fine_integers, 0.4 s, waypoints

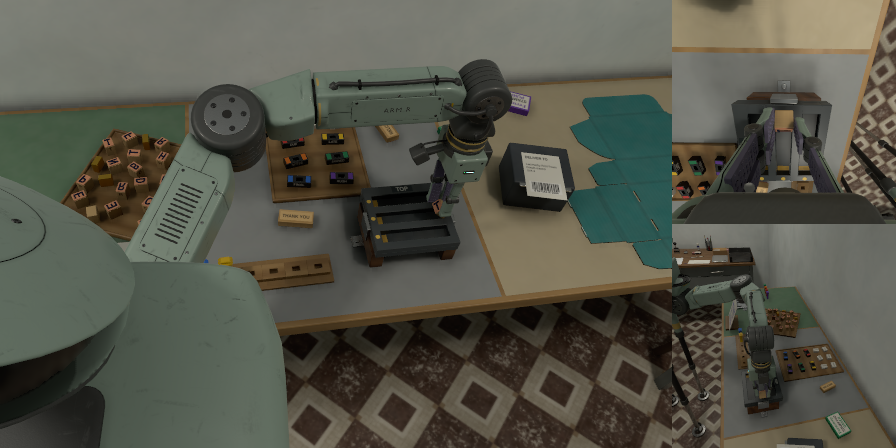R 575 -502 104, 0 0 -100, -100 -7 0, 24. Base. Camera -33 -188 865, 59 -12 -80, -11 -99 7
57468,-50157,10408,-22936,21467,106,2383,0,0,0

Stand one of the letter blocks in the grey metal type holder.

57582,-50974,10008,-22987,21566,222,2085,29,-31,0
